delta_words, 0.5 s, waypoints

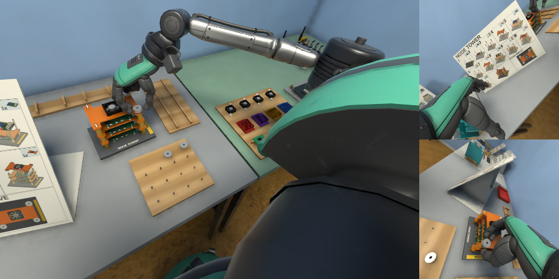R -151 363 386, -2 100 0, -98 -2 -21, 27, tips 15 26 124, 24 68 125, 6 68 125, -10 40 61, -22 39 55. L -494 270 -116, 0 100 0, 29 0 -96, 96, tips 15 12 123, 21 -106 124, 4 -106 125, -13 -107 122, -28 -104 102. Base. Head -46 46. Camera 483, 7 78 62, 100 -9 0

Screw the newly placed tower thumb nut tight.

R near 1 tipaway 0 close 8t500504500i500495500m500495500r500500505l501499504 L up 1 near 1 B500500500
